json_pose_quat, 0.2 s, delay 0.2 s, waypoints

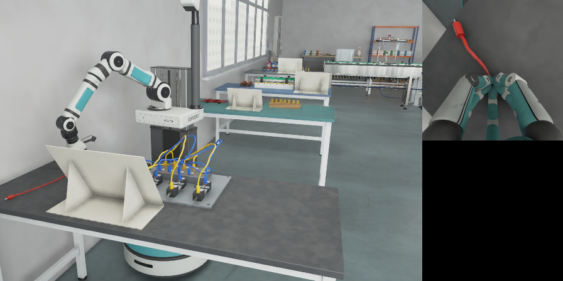R 544 -171 838, -33 0 -95, 94 2 -33, 6, tips 0 -12 146, 11 -4 145, 7 8 145, -6 9 145, -10 -4 145. Base. Camera 1844 1185 1499, -87 -41 -29, -43 90 1
{"arm": {"position": [0.544, -0.171, 0.838], "rotation": [0.117, -0.692, -0.703, 0.117], "gripper": 0.006, "thumb": [0.000, -0.012, 0.146], "index": [0.011, -0.004, 0.145], "middle": [0.007, 0.008, 0.145], "ring": [-0.006, 0.009, 0.145], "little": [-0.010, -0.004, 0.145]}, "base": [0.000, 0.000, 0.000]}

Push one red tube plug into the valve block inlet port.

{"arm": {"position": [0.472, -0.161, 0.837], "rotation": [0.111, -0.666, -0.727, 0.121], "gripper": 0.000, "thumb": [0.000, -0.003, 0.141], "index": [-0.002, 0.000, 0.138], "middle": [-0.001, -0.002, 0.137], "ring": [0.001, -0.001, 0.138], "little": [0.003, 0.000, 0.137]}, "base": [0.000, -0.001, 0.000]}
